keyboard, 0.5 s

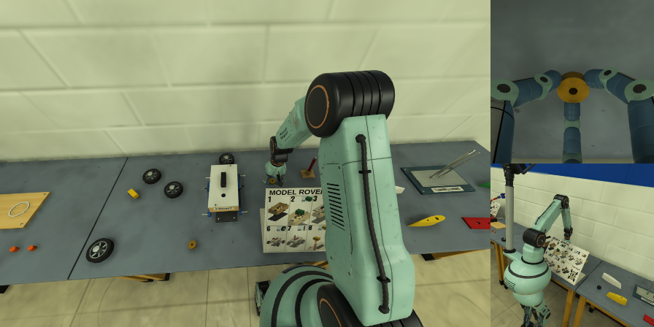R 136 698 448, 0 100 0, -90 0 44, 27, tips 0 -21 147, 19 11 147, -19 11 146. Base. Camera 767, 0 78 62, 100 0 0

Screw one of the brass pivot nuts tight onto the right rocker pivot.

> a13 r20 s12 k8 j10 x15 thumb 0 1 -1 index -2 -1 -1 middle 2 0 -1
